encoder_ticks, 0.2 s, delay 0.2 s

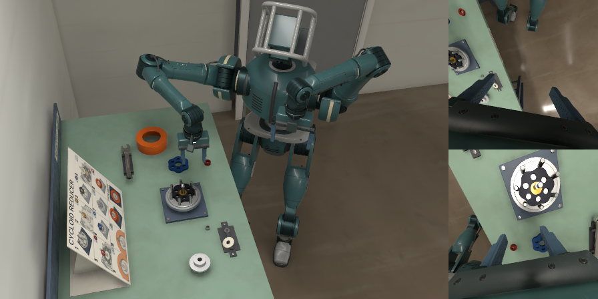R joints 123 55 -117 117 -74 82 30, 397 -234 150, 1 0 -100, 45 -89 0, 65. L joints 157 19 -133 92 -30 85 -135, 401 113 346, 0 0 -100, 0 100 0, 110. Torso joints 371. Base. Camera 1600 222 1408, -70 -20 -68, -29 96 3
3446,2674,715,3383,1208,2982,2392,65,3829,2268,534,3099,1707,3015,511,110,371,0,0,2048

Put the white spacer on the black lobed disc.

3480,2700,702,3470,1219,2980,2466,46,3829,2268,534,3098,1707,3016,511,110,370,0,0,2048
